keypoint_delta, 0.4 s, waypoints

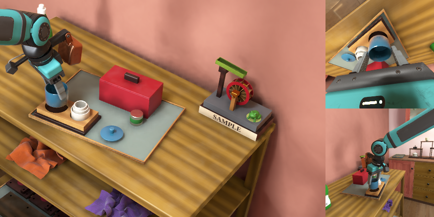R -218 936 1231, 23 95 19, -64 0 77, 64. Camera 1032, 6 62 78, 100 -9 0

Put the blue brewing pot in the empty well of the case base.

R500502500497500503503500497
